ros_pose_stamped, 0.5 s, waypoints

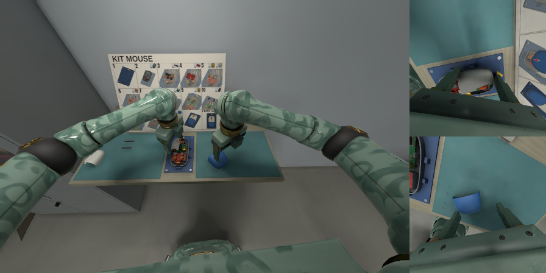R 437 -117 57, 1 0 -100, 52 -85 1, 82. L 515 80 28, 0 0 -100, 87 -50 0, 78. Base. Head -6 51. Camera 164 -8 487, 63 -7 -77, -11 -99 0
right_pose: {position: {x: 0.4365, y: -0.1165, z: 0.0571}, orientation: {x: 0.963, y: 0.269, z: 0.002, w: 0.003}}
right_gripper: {position: 0.0817}
left_pose: {position: {x: 0.5148, y: 0.0803, z: 0.0282}, orientation: {x: 0.866, y: 0.500, z: 0.000, w: 0.001}}
left_gripper: {position: 0.0778}
base: {forward: 0.0000, left: 0.0000, turn_left: 0.000}
head: {pan: -0.106, tilt: 0.885}

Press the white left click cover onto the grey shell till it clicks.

right_pose: {position: {x: 0.4381, y: -0.1168, z: 0.0568}, orientation: {x: 0.963, y: 0.269, z: 0.002, w: 0.002}}
left_pose: {position: {x: 0.5151, y: 0.0795, z: 0.0306}, orientation: {x: 0.866, y: 0.499, z: 0.001, w: 0.001}}
left_gripper: {position: 0.0682}
base: {forward: 0.0000, left: 0.0001, turn_left: 0.000}
